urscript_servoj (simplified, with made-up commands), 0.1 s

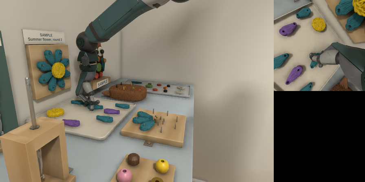R joints -16 82 42 57 -13, 655 179 13, -53 -29 -80, 70 38 -60, 0, tips 50 52 115, 21 42 63, 5 40 110. Torso joints 717. Base. Camera 155 565 259, 60 -75 -29, -78 -63 3
servoj([-0.2802, 1.4282, 0.7266, 0.9882, -0.2190])
rq_move(255)
set_thumb([0.050, 0.052, 0.115])
set_index([0.021, 0.042, 0.063])
set_middle([0.005, 0.040, 0.110])
set_torso([0.717])
set_base([0.000, 0.000, 0.0000])

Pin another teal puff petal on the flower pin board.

servoj([-0.2797, 1.4315, 0.7234, 0.9890, -0.2194])
set_thumb([0.044, 0.053, 0.116])
set_index([0.021, 0.041, 0.064])
set_base([0.000, 0.000, -0.0001])
